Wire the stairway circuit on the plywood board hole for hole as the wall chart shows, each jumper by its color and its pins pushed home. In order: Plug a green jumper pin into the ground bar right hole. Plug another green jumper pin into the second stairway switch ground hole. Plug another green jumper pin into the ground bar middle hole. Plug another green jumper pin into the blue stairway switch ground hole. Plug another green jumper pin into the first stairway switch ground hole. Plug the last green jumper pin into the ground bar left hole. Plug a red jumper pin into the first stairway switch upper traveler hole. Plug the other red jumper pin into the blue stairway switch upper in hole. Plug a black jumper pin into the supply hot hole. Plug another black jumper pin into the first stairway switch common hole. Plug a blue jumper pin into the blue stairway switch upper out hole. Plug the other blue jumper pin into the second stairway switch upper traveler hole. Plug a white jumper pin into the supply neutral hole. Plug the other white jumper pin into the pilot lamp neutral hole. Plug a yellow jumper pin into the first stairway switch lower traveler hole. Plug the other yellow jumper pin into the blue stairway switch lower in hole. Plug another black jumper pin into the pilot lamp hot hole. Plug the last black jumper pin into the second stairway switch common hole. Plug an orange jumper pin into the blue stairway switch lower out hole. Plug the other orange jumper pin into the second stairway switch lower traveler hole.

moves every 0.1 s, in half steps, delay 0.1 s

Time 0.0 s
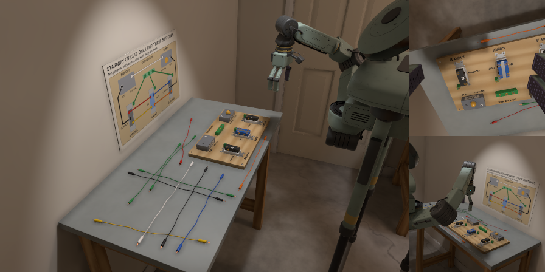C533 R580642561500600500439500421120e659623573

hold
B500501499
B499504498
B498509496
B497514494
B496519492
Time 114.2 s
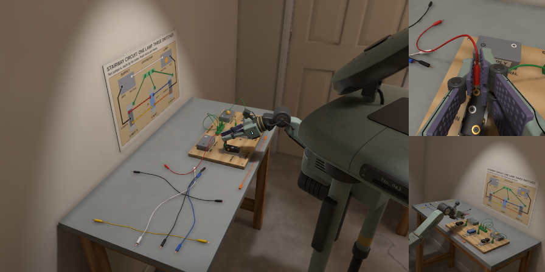C533 R521685529412545514516500599007e643710491

hold
hold
R503504500
R503508500
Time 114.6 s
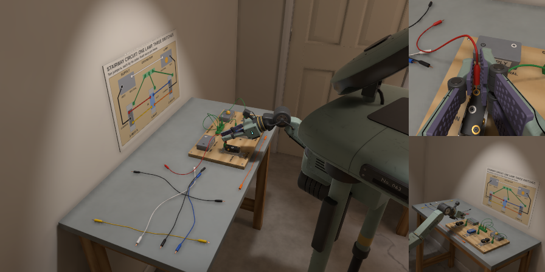C533 R521685529412545514516500599007e643710490

R500512500
R497512500
R496510501
R496508501
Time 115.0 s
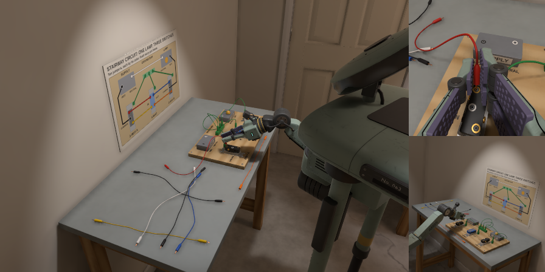C533 R521687529412545514516500599007e642712489

hold
R500504500
R500504500
hold
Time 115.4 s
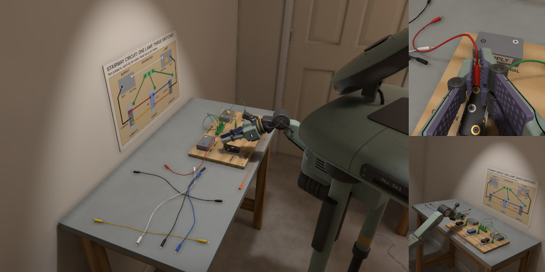C533 R521688529412545514516500599007e642712489

hold
hold
hold
hold
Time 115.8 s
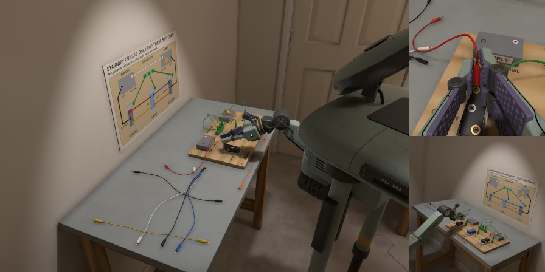C533 R521688529412545514516500599007e642712489

hold
hold
R502504499
R504506499
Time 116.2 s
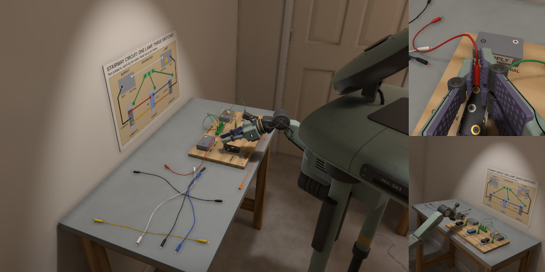C533 R521688529412545514516500599007e642712489

R509506498
R512504499499498498500
R512504499
R513504497
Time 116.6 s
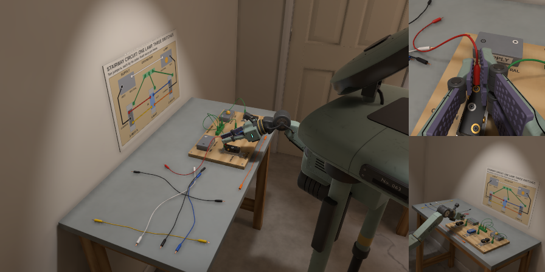C533 R522688529411543514515499599007e643713488

R513506497
R513506497
R509510498
R506514498
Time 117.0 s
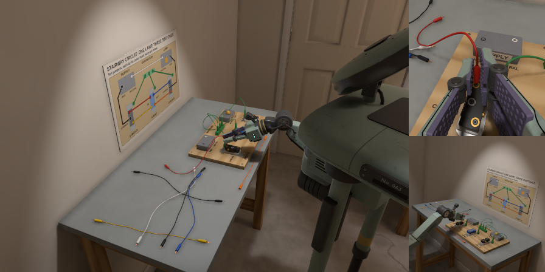C533 R523688529411544514515499599007e643714486

R504520499
R504524499
R500524500
R497520500
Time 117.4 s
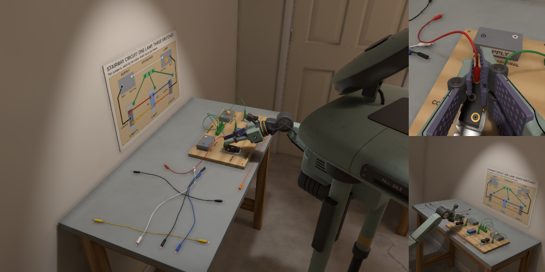C533 R524690529411543514515499599007e643716485

R498520501
R500520500
hold
hold
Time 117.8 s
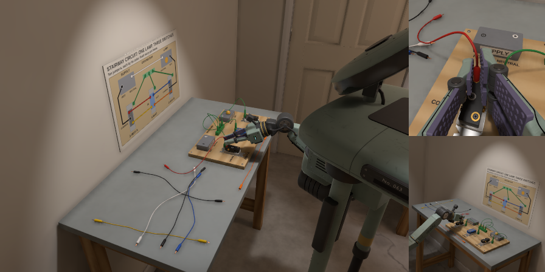C533 R524690529411542514515499599007e643716484

R500510500
R500502500498500494510
R500502500498500494507
hold
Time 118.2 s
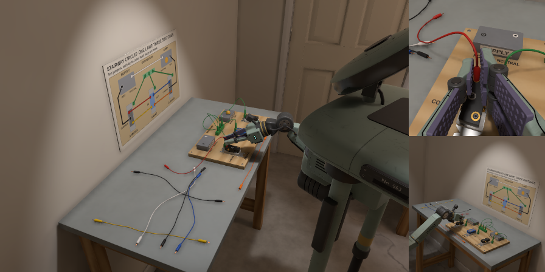C533 R524690529411544514515499599009e644715485

R500498500499500498500
R500498500
R504498499
R513494497
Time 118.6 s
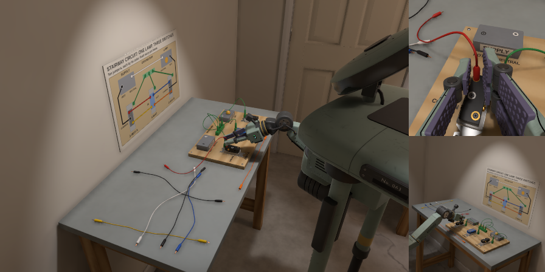C533 R524690529412545514515500599014e644714486

R525488496
R530484497
R526482497500500497500
R518480496498500491500
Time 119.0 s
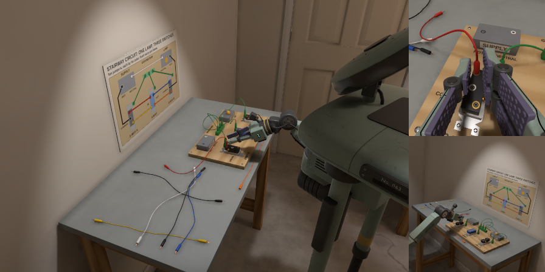C533 R529687528412545514515500599014e647713484

R514470499497500480500
R513458500495498471500
R509446498495496461500
R502442496495494458500
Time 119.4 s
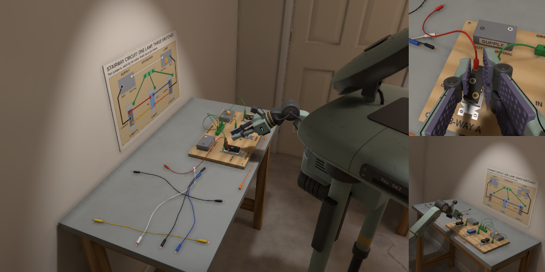C533 R532680528420559512515500599014e649692495

R488442494496484460500
R473448491498474466500
R457462488500462474500
R449472487502454480500
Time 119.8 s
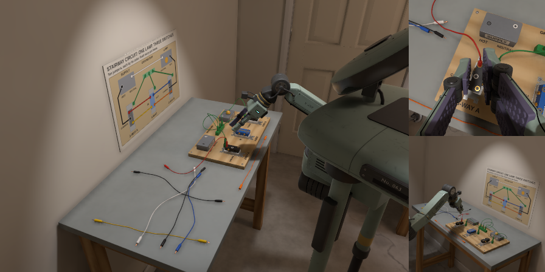C533 R529669526439579501501499600014e638668509

R442484485502450483500
R439492484503448485500
R436498484504448486500
R436500487506448488500
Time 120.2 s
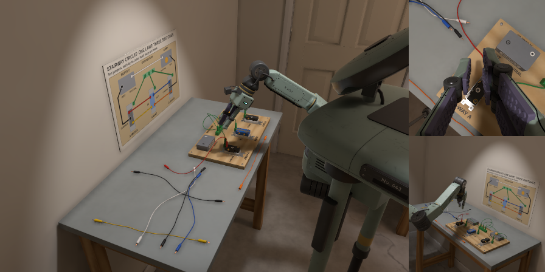C533 R517665523452586482464500593014e618659519

R436502487509448488500
R436502484510448490500e406464516
R438500485511450491500e411450506
R436500487513448490500e412440498
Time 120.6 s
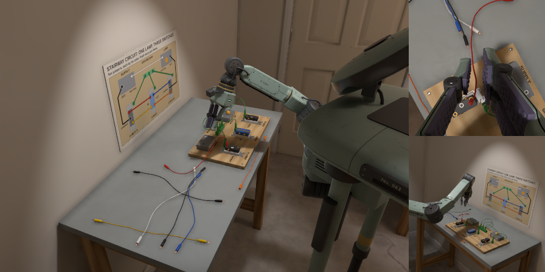C533 R503665520469591471432500573014e598652522

R438504485513448490500e410442492
R438508485514448492500e415444486
R442514487513448494500e418456483
R443520489515448496500
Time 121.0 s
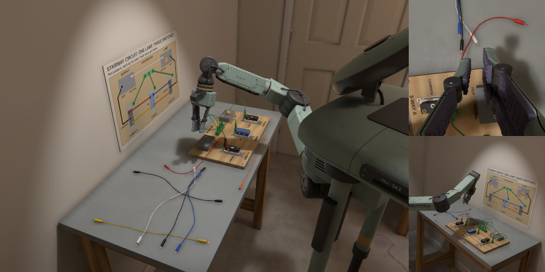C533 R490667517487595471409500542014e579640520

R447530491516450498500
R447538491517448499500
R449540490516448500500e440492481
R447540488516448500500e444484478
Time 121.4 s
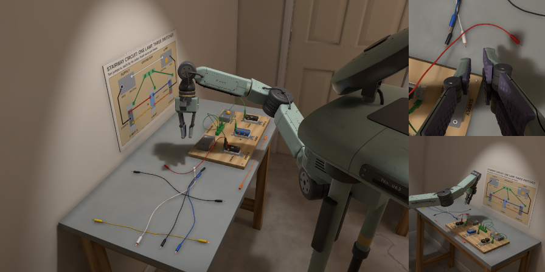C533 R479673515498598478400500505014e564640517

R448540492515448503500
R448540492515448503500
R447542491515448506500
R447540488513448507500
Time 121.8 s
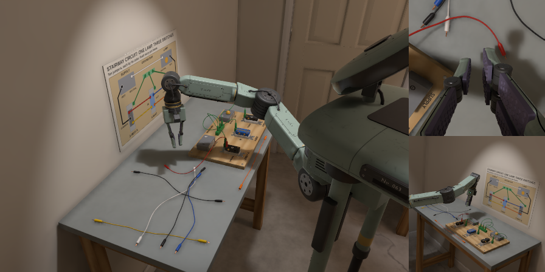C533 R468682513504599489405500468014e553641513

R453536491513452507500
R461530492511460507500
R471522495508472507500
R482514496505482503500
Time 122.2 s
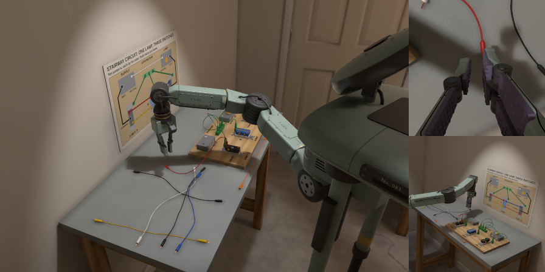C533 R459689512501600498421500439014e547644511

R490506497
hold
hold
hold
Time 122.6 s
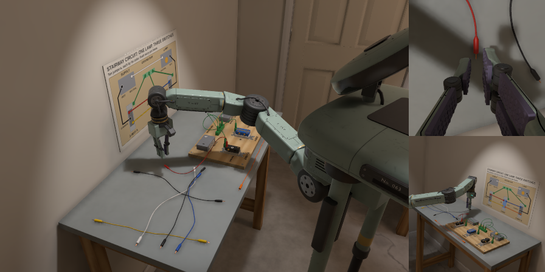C533 R457690511500600500424500435014e546644510

hold
R503508498
R507520492
R513536487
R513544484500498500500
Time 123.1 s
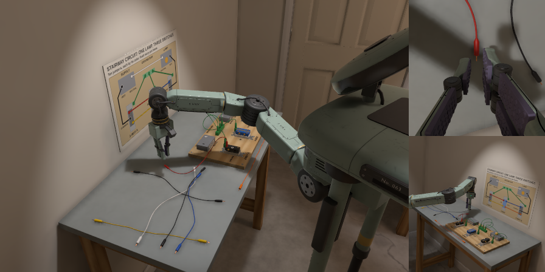C533 R458693510500600500424500435014e548646512

R513548487
R510544490
R507536492
R503526498
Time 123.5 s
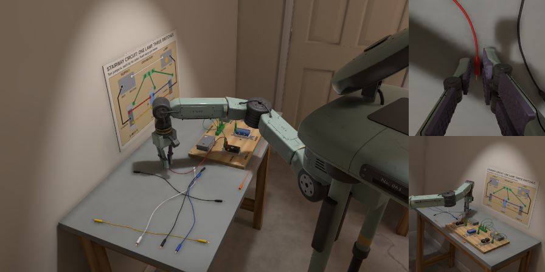C533 R460702508500600500425500434014e550650514

R500516500
R500510500
hold
hold
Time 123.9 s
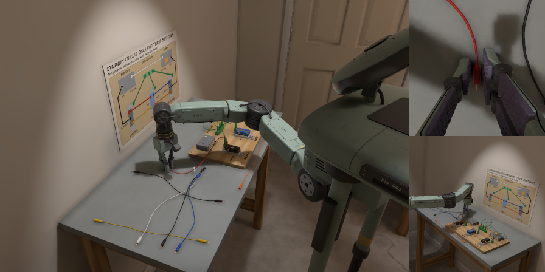C533 R461705508500600500425500434014e550651514

R500504500500500500493
R500504500500500500493
R500504500500500500493
R500504500500500500490
hold
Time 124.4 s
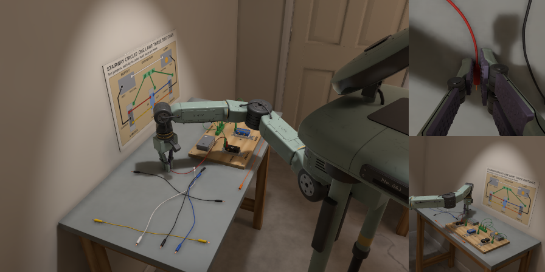C533 R461705507500600500425500434008e551651514

hold
hold
hold
R500500500
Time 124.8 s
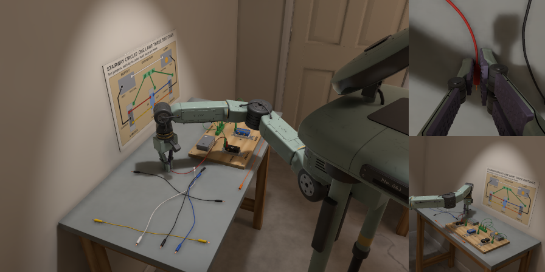C533 R461705507500600500425500434007e551651514

R500492500
R500480500
R500464500
R499456498
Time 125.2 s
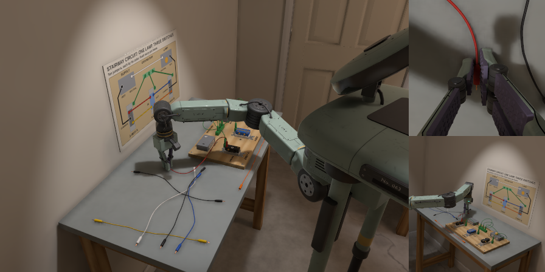C533 R461701507500600500424500434007e551649514

R500460500
R500472500
R500486500
R500494500
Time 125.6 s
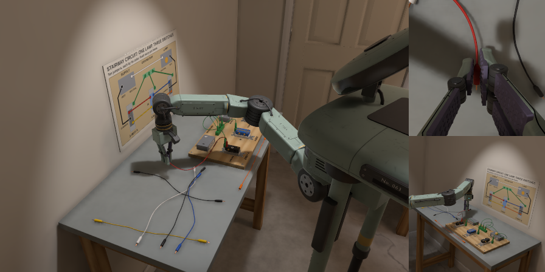C533 R460695507500600500424500434007e550646513

hold
hold
R504492502499506498500
R511482504495514497500
R518466506491524495500
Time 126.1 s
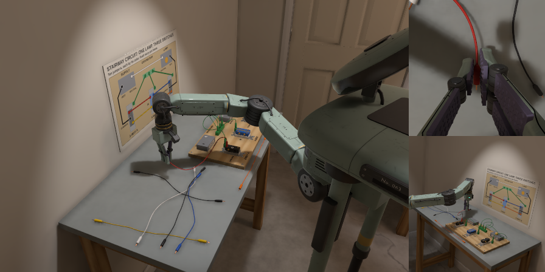C533 R461694508500600499423500437007e550645513

R524452511489534493500
R530440515487544493500
R535432516484550492500
R540434519481550492500
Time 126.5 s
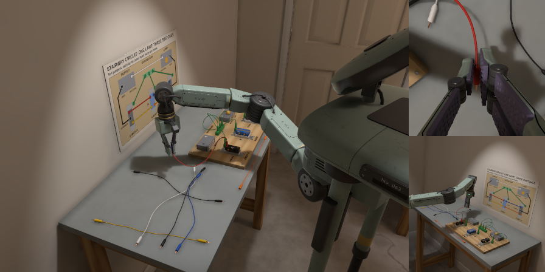C533 R466683510503599490408499460007e554640513

R546438523481550495500
R553444525479552496500
R557452527480552498500
R562456530480554500500
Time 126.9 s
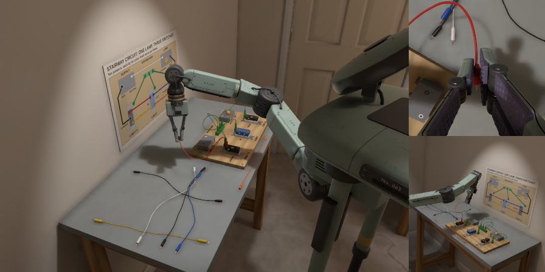C533 R477670515500597475400499496007e564637516

R563456529480552500500
R566458532480552503500
R563458532481552505500
R562460533481552508500
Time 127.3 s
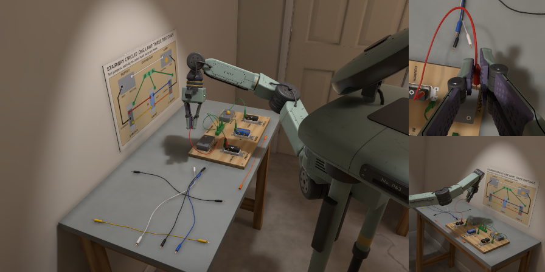C533 R490661521486592465406499534007e582636519

R563458532482552509500
R564458533483552511500
R563460535484550512500e604500487
R558470541486552514500e603506482
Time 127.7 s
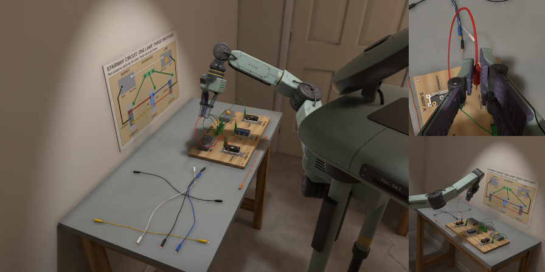C533 R503652528465586463426499567007e603636518

R551484546487552516500e595512481
R545498557488552517500
R541510565491552517500
R536522571492552519500
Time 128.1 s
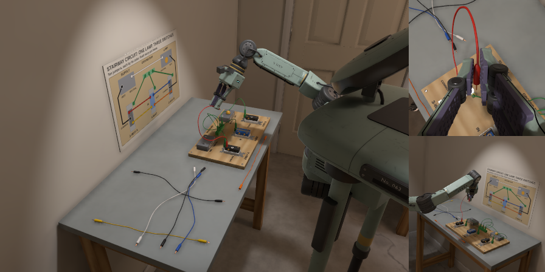C533 R514650538443578473456499590007e622640514

R534528572495552519500
R532530574498552520500
R532530574498554520500
R534534562500554520500
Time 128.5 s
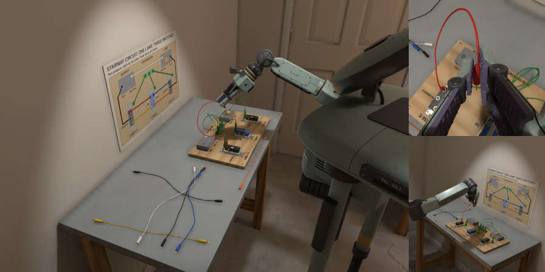C533 R521656554427568495493499600007e636648508

R535542551502554519500
R536548533505554519500
R538556516506552518500e569482433
R537560502508548517500
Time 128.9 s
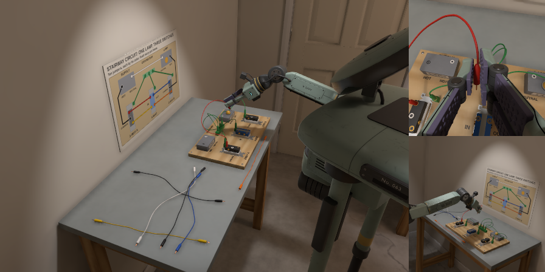C533 R528665563422557526531500595007e651649497

R535562493508544514500
R529560488506536511500
R523558487505528509500
R514548492503518508500
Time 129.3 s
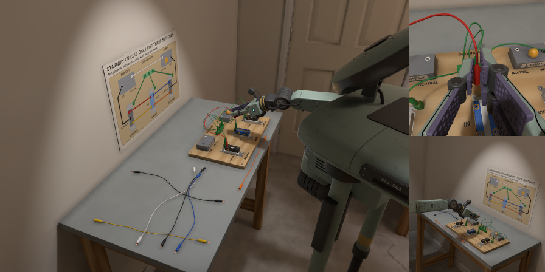C533 R535677562428548551557499582007e658639486

R506536498
R503526500500504500500e502528506
R500518500e501514504
hold
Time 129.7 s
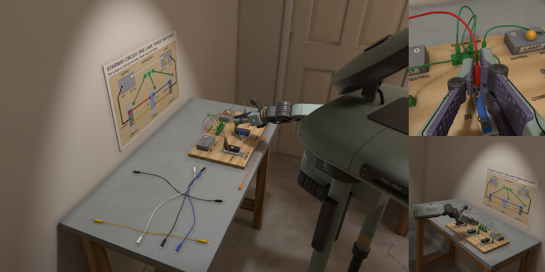C533 R536685561431545556563500578007e659648487

hold
hold
R503504500
R504508502
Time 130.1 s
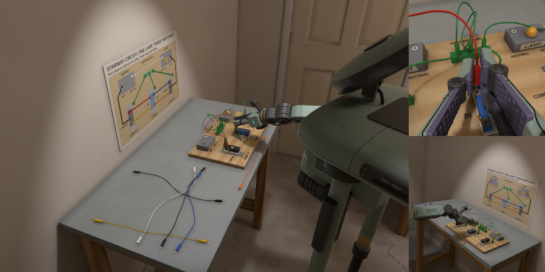C533 R536685561431545556563500578007e660648487

R502512503
R498512504
R497510502
R496508501
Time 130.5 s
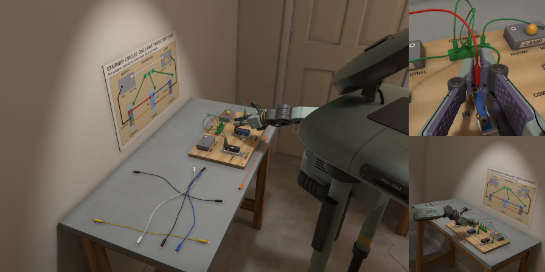C533 R536687562431545556563500578007e660651488

hold
R500504500
R500504500
hold
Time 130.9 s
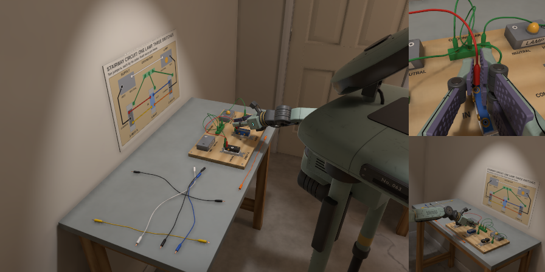C533 R536688562431545556563500578007e659652488

hold
R502504499
R505506496
R506504495
R509504493
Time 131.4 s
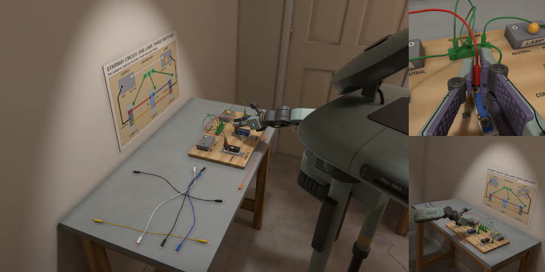C533 R536688561430544556563499578007e660653487

R509504493
R511504491
R511506491
R509508493
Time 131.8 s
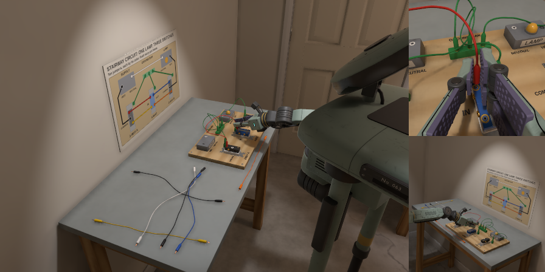C533 R537688561430544556563499578007e661653486

R508510494
R505514496
R503520498
R503526498
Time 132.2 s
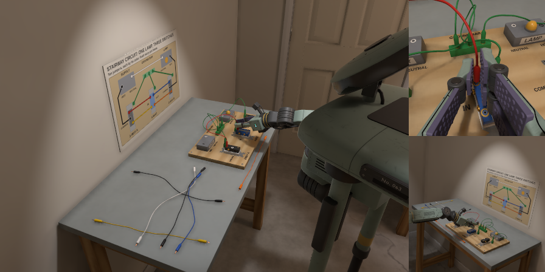C533 R538688560430544556563499578007e662654485

R502526499
R500526500
hold
hold
